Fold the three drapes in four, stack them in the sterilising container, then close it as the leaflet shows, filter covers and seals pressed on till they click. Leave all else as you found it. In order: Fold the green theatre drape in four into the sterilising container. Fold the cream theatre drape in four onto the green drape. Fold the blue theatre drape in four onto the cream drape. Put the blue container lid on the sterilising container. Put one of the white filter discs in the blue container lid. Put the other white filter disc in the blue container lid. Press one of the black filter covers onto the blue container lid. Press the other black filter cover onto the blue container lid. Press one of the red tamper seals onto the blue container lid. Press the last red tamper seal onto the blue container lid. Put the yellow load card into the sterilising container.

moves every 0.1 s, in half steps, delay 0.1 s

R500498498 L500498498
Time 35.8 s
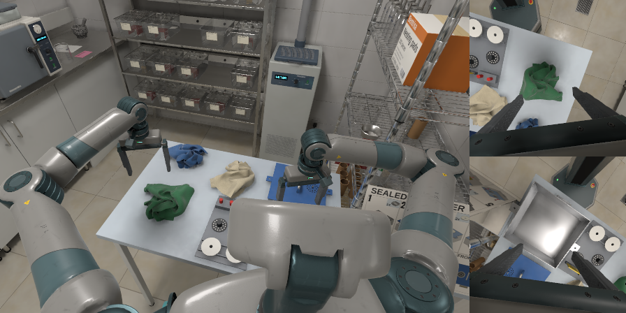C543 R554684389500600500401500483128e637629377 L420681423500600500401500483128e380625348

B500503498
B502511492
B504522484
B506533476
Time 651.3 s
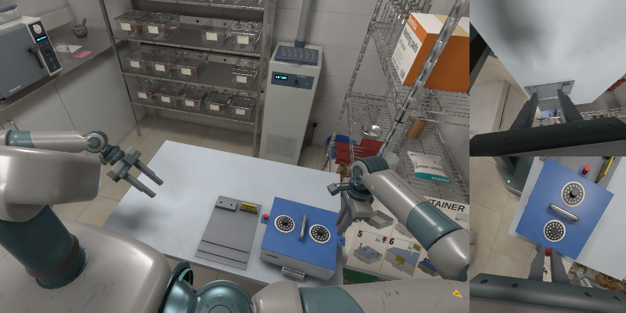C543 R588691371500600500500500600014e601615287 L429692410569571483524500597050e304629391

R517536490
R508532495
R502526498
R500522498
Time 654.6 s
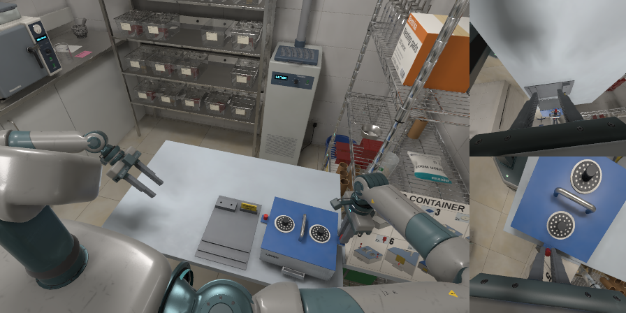C543 R593705370500600500500500600014e602617287 L429692410569571483524500597050e304629391

R498504500
R498504498
R498506498
R498506498
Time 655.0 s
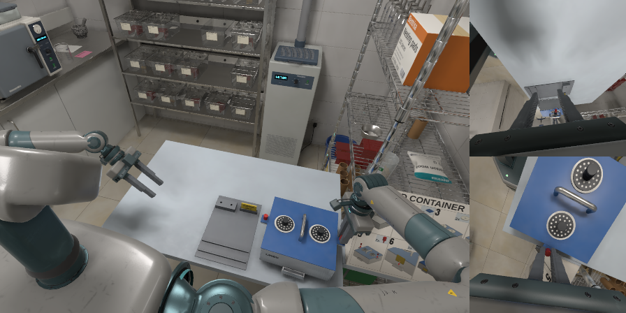C543 R593706370500600500500500600014e602618287 L429692410569571483524500597050e304629391

R498508498
R500498498
hold
hold
hold
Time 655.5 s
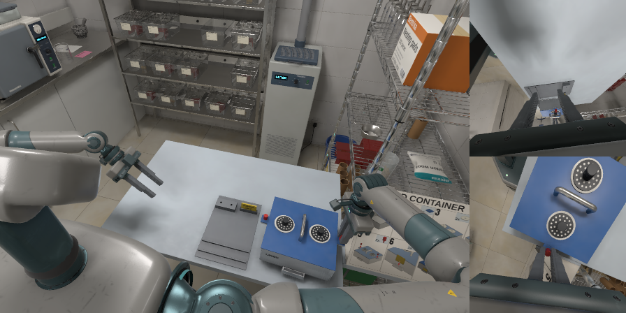C543 R592706370500600500500500600014e602618288 L429692410569571483524500597050e305629391

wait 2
R498500498
R498504498
R498510498
R498516498
R498522496
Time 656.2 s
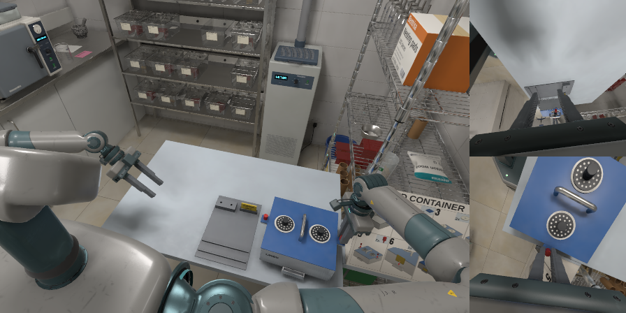C543 R593706370500600500500500600014e602618287 L429692410569571483524500597050e304629391

R500528496
R500530496
R500532496
hold
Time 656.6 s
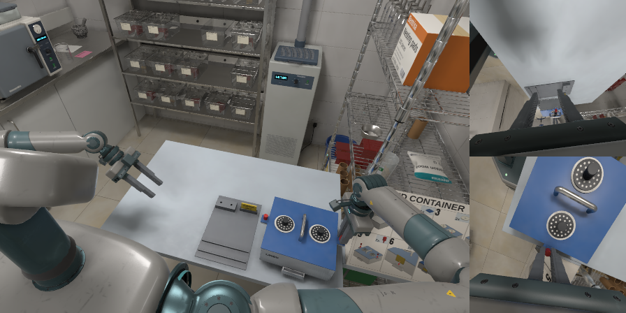C543 R592706370501600500500500600014e602618288 L428692410569570483524500597050e305629391

R500534496
R500534496
R500534496
hold
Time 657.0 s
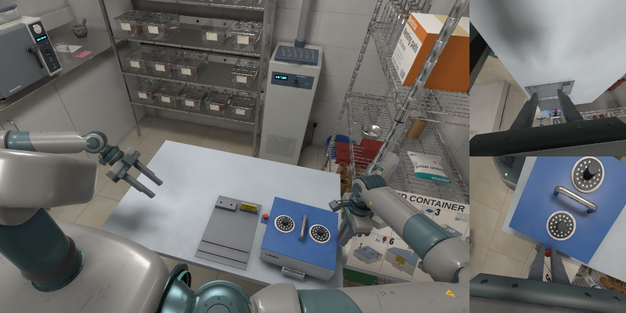C543 R592706370501600500500500600014e602618288 L428692410569570483524500597050e305629391

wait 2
R500528496
R500524496
R500520496
R500516496
R500514498
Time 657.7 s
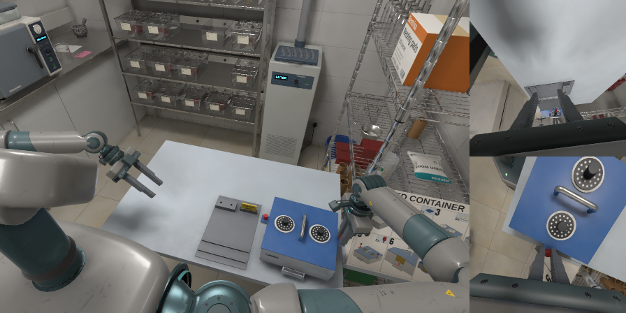C543 R592707370501600500500500600014e602618288 L428692410569570483524500597050e305629391

R500510498
R500506498
R500502498
R500498498
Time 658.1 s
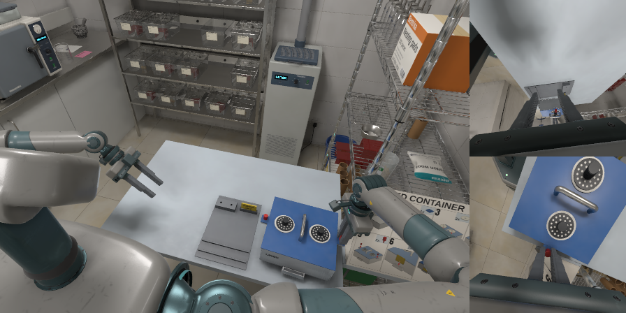C543 R592707370500600500500500600014e602618288 L428692410569570483524500597050e305629391

R498496498
R498494498
hold
hold
hold
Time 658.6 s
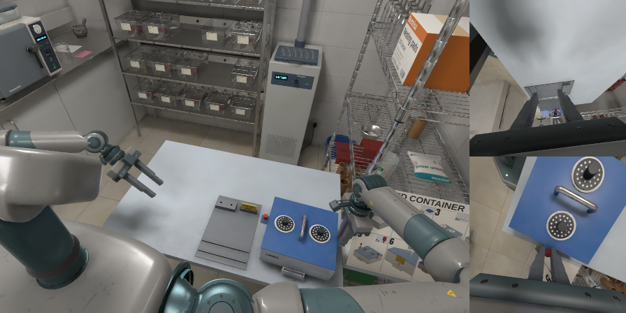C543 R592707370500600500500500600014e602618287 L429692410569571483524500597050e304629391

hold
R500496498500500502514
hold
hold
R498500498
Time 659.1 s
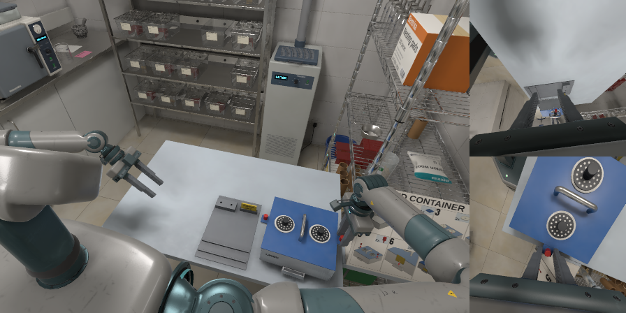C543 R593706370500600500500500600028e602618287 L429692410569571483524500597050e304629391

hold
hold
hold
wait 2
R498468498500498498500
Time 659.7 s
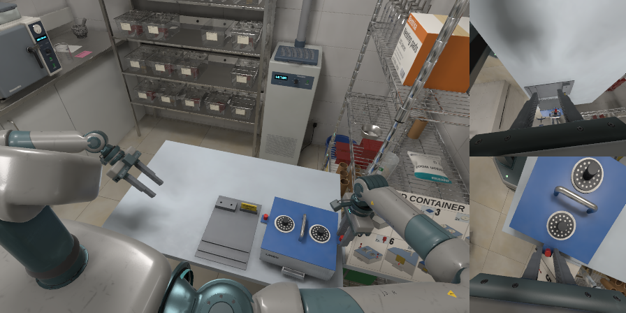C543 R592706370499600500500500600028e602618287 L429692410569571483524500597050e304629391

R496442498
R496442498
R496462498
hold
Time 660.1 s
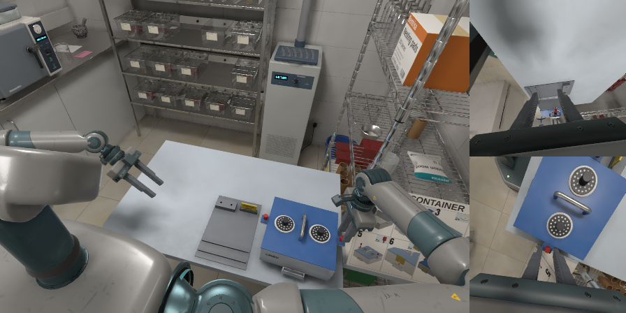C543 R592700370500600500499500600028e602617286 L429692410569571483524500597050e304629391

hold
hold
hold
R476486504502512500540
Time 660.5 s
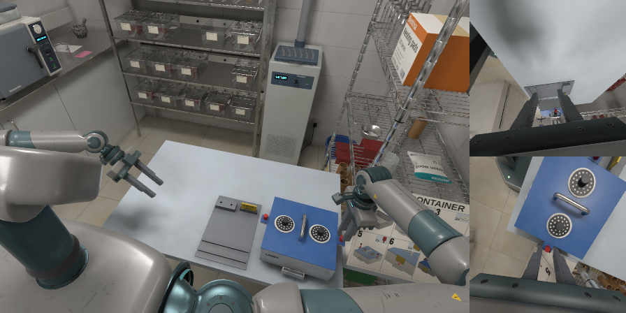C543 R592699370500600500499500600028e602617286 L429692410569571483524500597050e304629391

R457472512502524500540
R439462518502534500540
R434460523500540500500
R430468527502544500500e496478541
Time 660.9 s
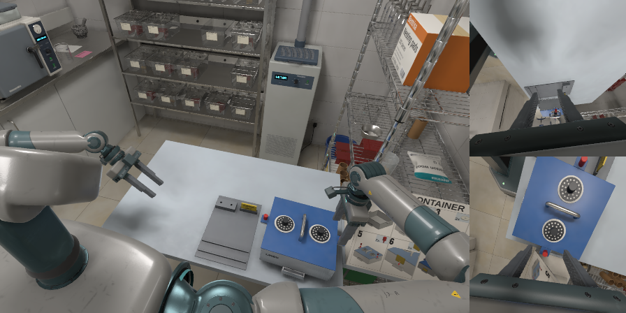C543 R586695372500600501511499599080e602616288 L429692410569571483524500597050e304629391

R429480533504546500500
R427488535506548501500
R427494537506548501500
R427494537508550501500
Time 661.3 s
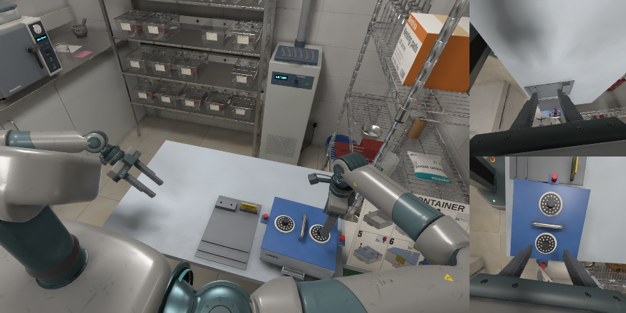C543 R576692376501600502533498594080e601613294 L429692410569571482524500597050e304629391

R427496537508550501500
R427496537508550501500
R427496537508548503500
R427496539508548503500e486484560
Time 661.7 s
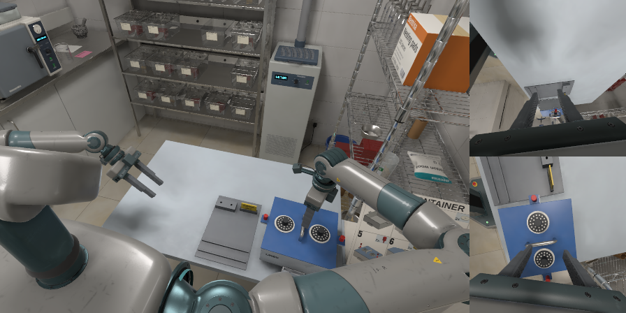C543 R565691383502600506557494582080e600612302 L429692410569571483524500597050e304629391

R429496539508548503500e482484564
R429496539508550501500
R429496537508550501500
R431502535508548503500
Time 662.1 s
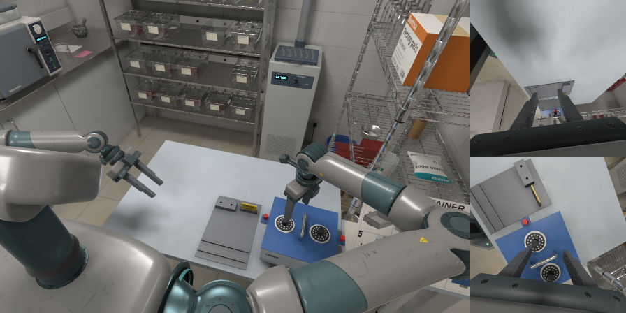C543 R552691390503599510579492560080e597610312 L429692410569571483524500597050e304629391

R433508537509544505500
R437514536509542505500
R437516536511542505500
R437516534511542505500
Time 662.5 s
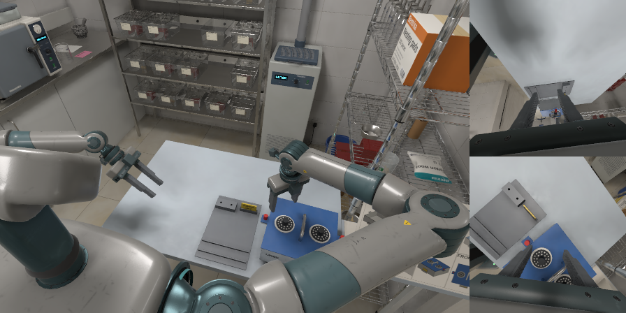C543 R542692396504599513592491539080e594609322 L429692410569571483524500597050e304629391

R437516534511542507500
R439516534509540507500e470506561
R439516536509540507500
R439516536509540505500
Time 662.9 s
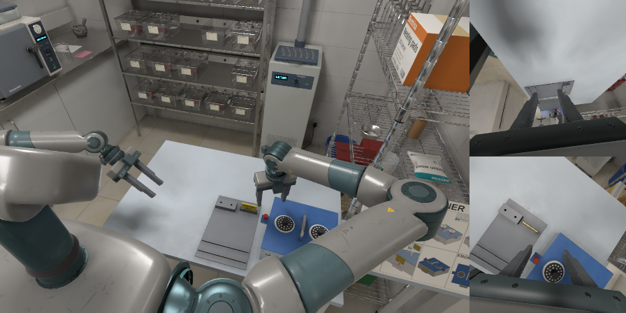C543 R533695401504598517598493519080e590611331 L428692410569571483524500597050e304629391

R439516536511542505500
R439518534511542505500
R441520534511540505500
R451536529509534505500
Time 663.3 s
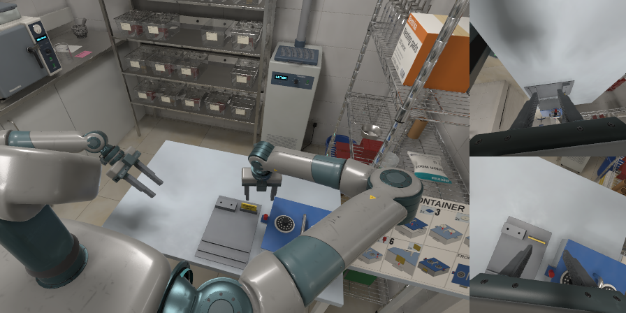C543 R522698408506598521600495493080e584612341 L428692410569571483524500597050e304629391

R462556522507526505500e468536545
R471572517505520506500
R477574512504516504500
R483554508
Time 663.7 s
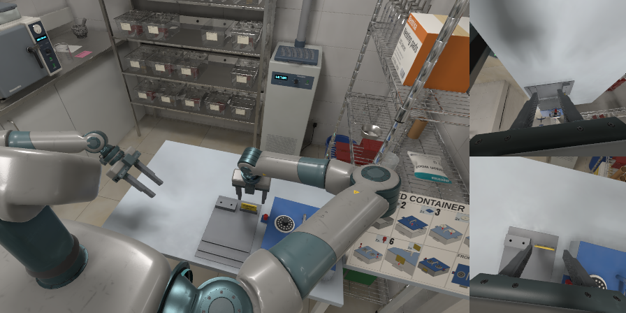C543 R517706412507597523598498479080e579617348 L428692410569570483524500597050e304629391

hold
hold
hold
hold
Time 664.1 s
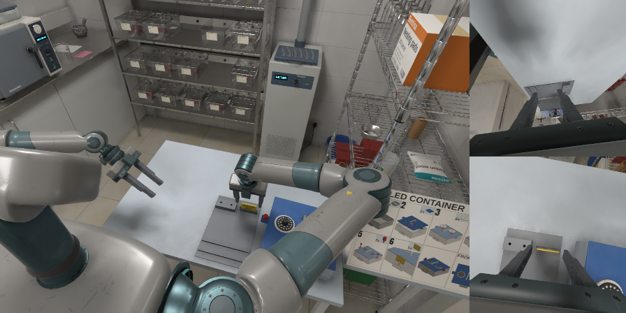C543 R514712413507597524597499475080e577622351 L428692410569570482524500597050e304629391

hold
hold
hold
R504500498
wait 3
R500498498
hold
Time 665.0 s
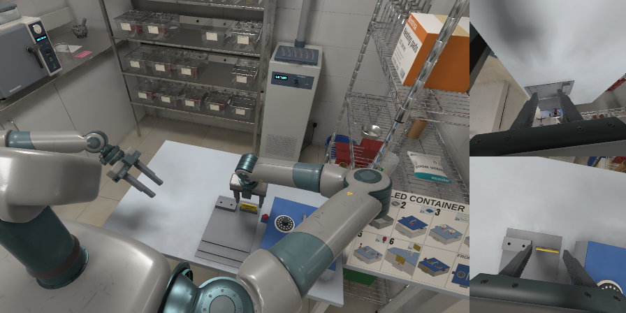C543 R515713413507597524597499475080e577622350 L428692410569570482524500597050e304629391

R500500500500502500495
R500516502496502502500
R500534504492502505500
R500544504
R502542502
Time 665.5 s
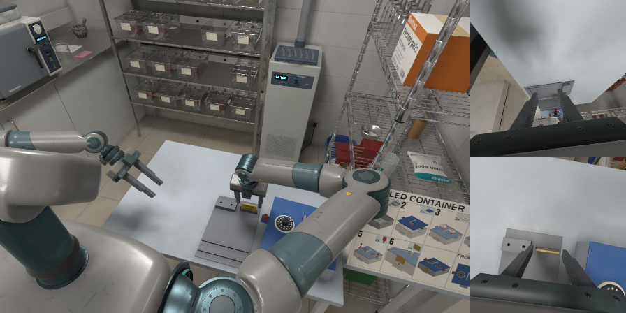C543 R515715413506597523597500474075e577624351 L428692410569570483524500597050e304629391

R502528498
hold
hold
R500500498
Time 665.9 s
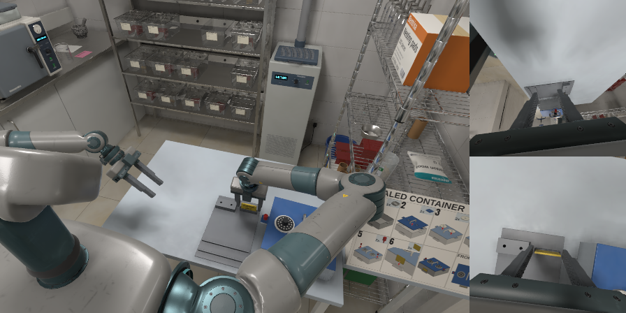C543 R515720414505598521597500474075e576627352 L428692410569570482524500597050e304629391

hold
hold
hold
R500498498500500500497
R500498498500500500496
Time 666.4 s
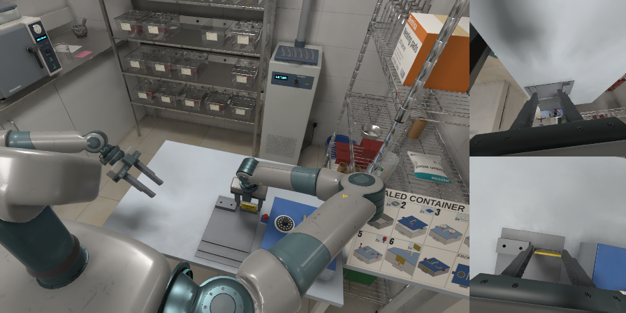C543 R515721414505598521597500474075e576627352 L428692410569570482524500597050e304629391

R500498498500500500497
hold
R502498498500500500497
hold
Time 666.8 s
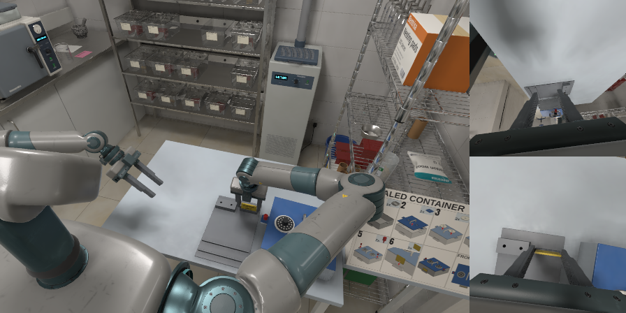C543 R515721414505598521597500474069e576627352 L428692410569570482524500597050e304629391

R502498498500500500497
hold
R500498498500500500497
hold
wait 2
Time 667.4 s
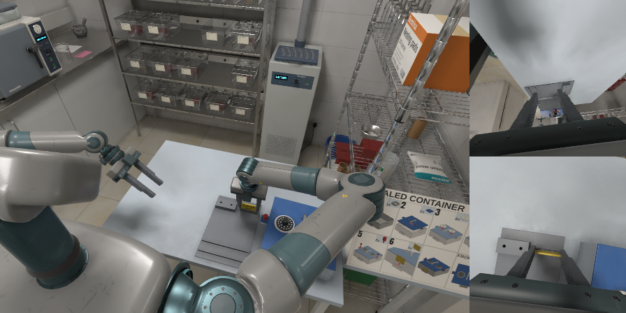C543 R515721414505598520597500474062e576627352 L428692410569570482524500597050e304629391

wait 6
R500488498
R500478498e502482500
R502468498
R502466496
R502474496
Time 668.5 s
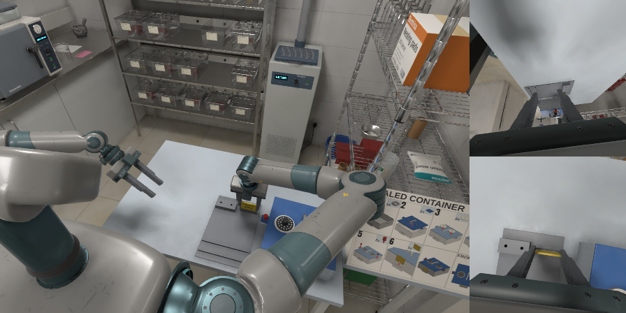C543 R515718414505598521597500474062e576625352 L428692410569570482524500597050e304629391

R500484498
hold
hold
hold
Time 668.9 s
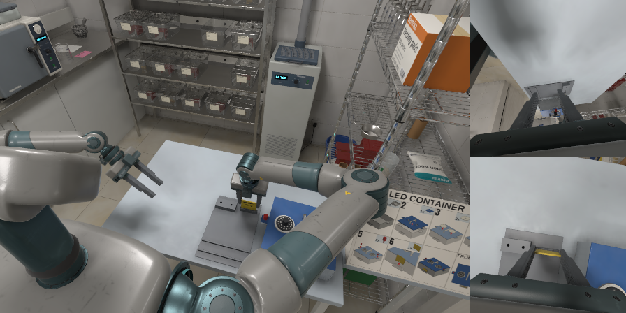C543 R515715414505598520597500474062e576623351 L428692410569570482524500597050e304629391

hold
R502492498e498494502 L500490498e504492504
R502480498e498482502 L500480498e504482504
R502464498e498468502 L500464498e504466504
R500448496e500456500 L502448496e502456502
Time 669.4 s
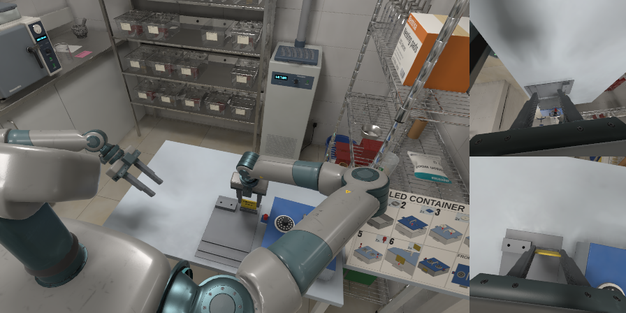C543 R515714414505598520597500474062e576622352 L428691411569570482524500597050e304628391

R500434496e500444500 L502434496e502446502
R500432498e498438502 L502432496e502442502
R500432498e498438502 L500432498e504438504
R500436498e498440502 L500438498e504440504
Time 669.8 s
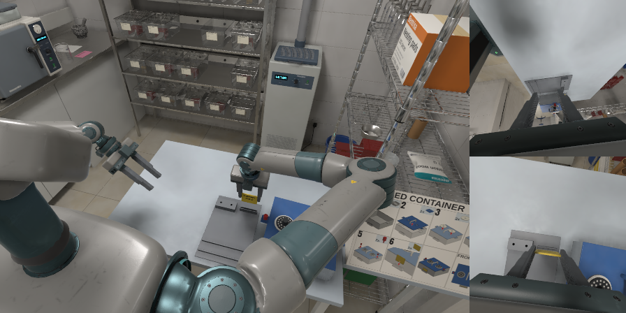C543 R515704414505598520597500474062e577614351 L428681410569570483524500597050e304620391

R500436498e498440502 L500436498e504440504
R502442498e498444502 L500442498e504444504
R502442498e498446502 L502442498e504446504
R502442498e498444502 L502442498e504444504
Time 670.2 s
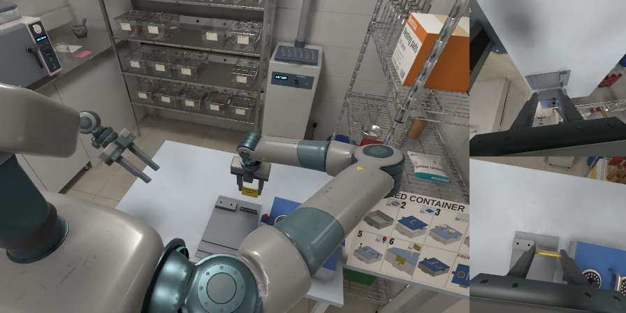C543 R515694414505598520597500474062e577604351 L428671410569571482524500597050e304610391

R500440498e498442502 L502438498e504442504
R500438498e498440502 L500438496e504440504
R500442498e498444502 L500442496e504444504
R500442498e498446502 L500442496e502446502
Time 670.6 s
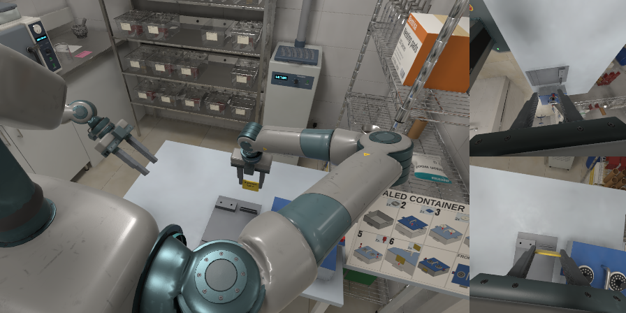C543 R515685414505598520597500474062e577595351 L428662410569570482524500597050e304601391

R500448498e498448502 L502448498e504448504
R502458498e496456504 L502458498e504454504
R502474496 L502474498e507470505
hold
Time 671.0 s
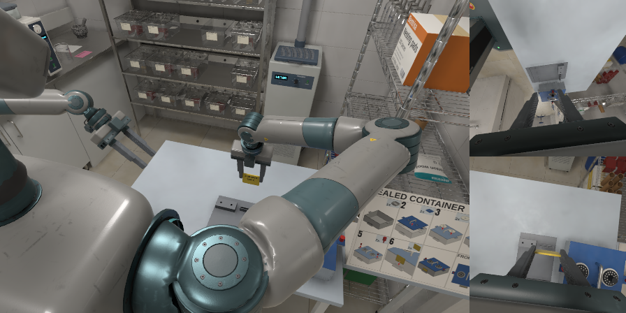C543 R515677414505598521597500474062e576586351 L428654410569570482524500597050e304592391

hold
R500496498
hold
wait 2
R519508466
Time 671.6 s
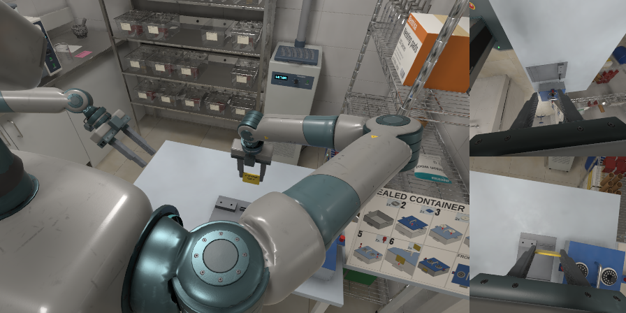C543 R515676414505598520597500474062e576585351 L428653411569570482524500597050e304590391

R536518434500502500500
R551526407
R556528396e556514418
R558528394500502500500e554512414
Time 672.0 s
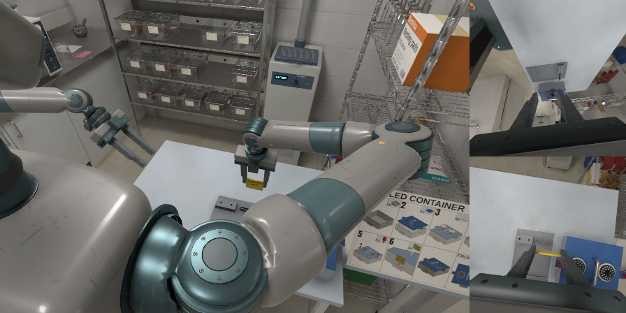C543 R519679407506598520596500473062e581586345 L428653411569570482524500597050e304590391

R558528394500502500500e553510408
R556530396
R554530396500502500500
R553526400500504500500
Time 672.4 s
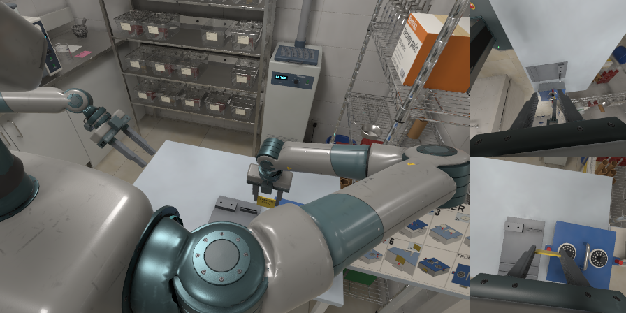C543 R528683390506598521596500473062e590588331 L429653410569570483524500597050e304590391

R551522403
R549520405498502500500
R547520407498502500500e529502403
R547520409e525500401
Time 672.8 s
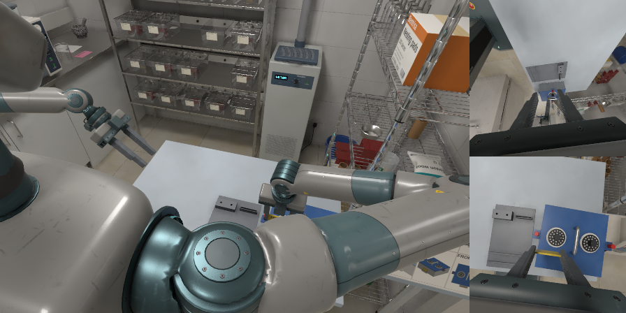C543 R537688375506598521596500471062e597591314 L429653410569570483524500597050e304590391

R545520409e522496399
R545520409500502500500
R544520413
R535522428500502500500
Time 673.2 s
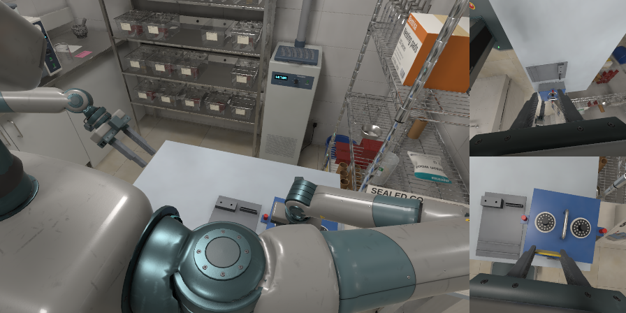C543 R544691361506598520596500470062e600591298 L429653410569570482524500597050e304590391

R527526443
R518528456
R513530467
R508538475
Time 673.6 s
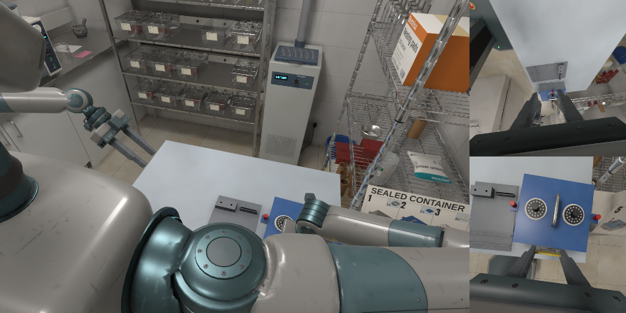C543 R549695351506598520595501470062e601591286 L429653410569571483524500597050e304590391

R505546485
R501554492
R500554496
R498544498
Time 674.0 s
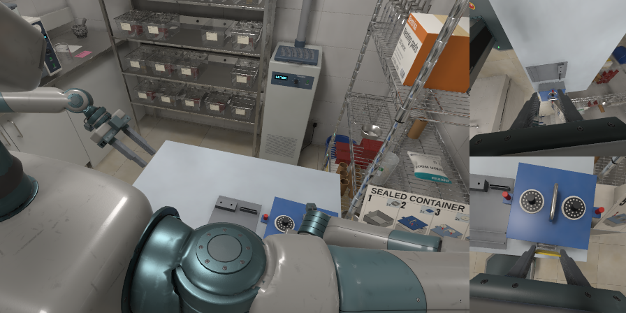C543 R551702348506598520595500469062e601594285 L429653410569571483524500597050e305590391

R498532500
R498522500
R500518500
R500518500
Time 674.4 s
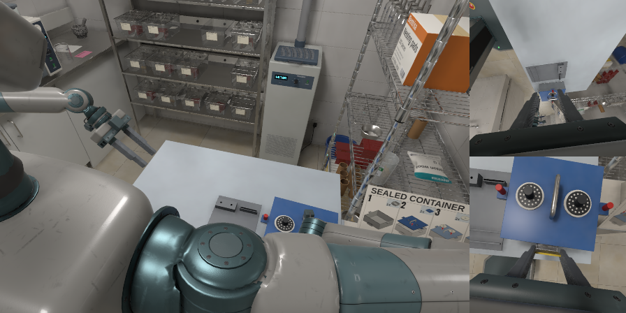C543 R551708348506598520595500470062e601597288 L429653410569571482524500597050e305590391

R500516500
hold
hold
hold
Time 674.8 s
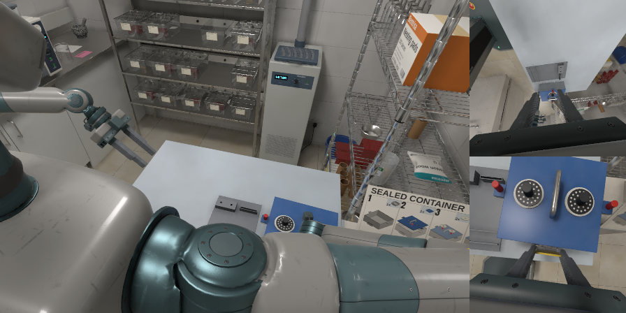C543 R551712348506598520595500470062e600598289 L429653410569571483524500597050e304590391

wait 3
R498500498
hold
hold
R498498498
hold
hold
R498500500
